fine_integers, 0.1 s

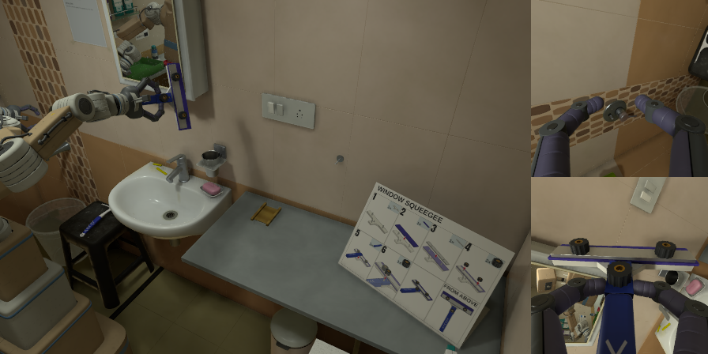R 382 -541 563, 96 -14 -25, -28 -32 -91, 23, tips 0 -20 131, 0 20 131. L 466 253 282, 84 9 -53, -52 -13 -85, 35, tips 0 26 146, 0 -26 147. Base. Camera -526 -1339 1076, 74 36 -57, 44 -90 -1
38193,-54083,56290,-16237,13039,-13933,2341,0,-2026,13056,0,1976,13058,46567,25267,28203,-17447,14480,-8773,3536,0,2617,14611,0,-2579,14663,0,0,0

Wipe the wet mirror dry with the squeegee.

38661,-51280,60507,-15182,12196,-13092,874,0,14,11707,0,-1064,10932,46570,25276,28242,-17444,14480,-8781,3503,0,2636,14616,0,-2587,14657,-5,14,1
